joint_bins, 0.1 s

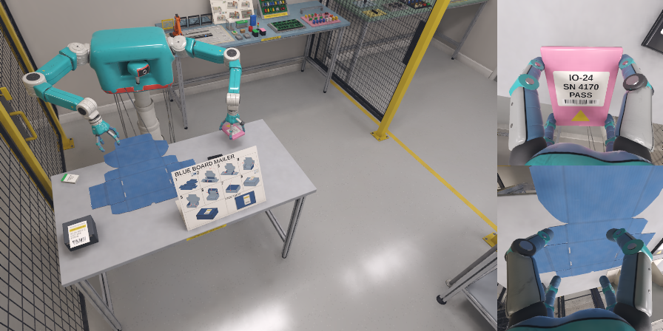R joints 78 53 -76 95 88 -65 5, 528 -169 1023, 19 25 -95, 58 75 32, 99, tips 0 -56 123, 56 0 123, 0 56 123, -56 0 123. L joints 57 75 -70 82 -89 73 -3, 474 486 941, 0 0 -100, 93 -36 0, 125, tips 0 71 123, 67 0 124, 0 -67 124, -69 0 124. Torso joints 528. Base. Camera 1853 124 2185, -64 22 -74, 27 96 5

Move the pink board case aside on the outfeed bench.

122 126 129 121 127 135 121 201 128 128 128 128 128 128 128 128 128 128 128 128 124 124 127 118 128 124 121 222 128 128 128 128 128 128 128 128 128 128 128 128 128 128 128 128
